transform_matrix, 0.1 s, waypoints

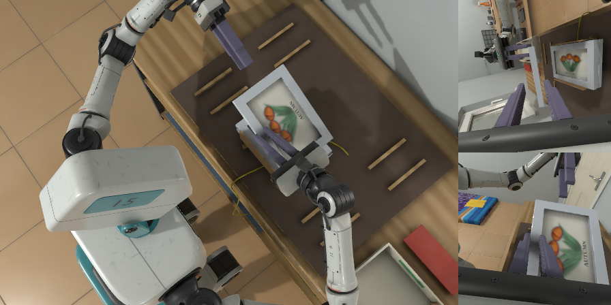R 419 -9 1050, -1 91 -42, 100 1 -1, 17. L 489 156 1108, 0 -91 -42, -1 42 -91, 39. Base. Camera 162 -298 2160, 14 27 -95, 79 -61 -5
right matrix: 0.002 1.000 -0.007 0.419 0.425 0.005 0.905 -0.009 0.905 -0.005 -0.424 1.050; gripper: 0.017
left matrix: -1.000 -0.005 0.001 0.489 -0.004 0.415 -0.910 0.156 0.004 -0.910 -0.415 1.108; gripper: 0.039
base: 0.000 0.000 0.000

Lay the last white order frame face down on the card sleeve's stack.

right matrix: 0.000 1.000 0.000 0.420 0.422 0.000 0.906 -0.009 0.906 0.000 -0.422 1.051; gripper: 0.000
left matrix: -1.000 -0.006 0.002 0.490 -0.004 0.415 -0.910 0.129 0.004 -0.910 -0.415 1.094
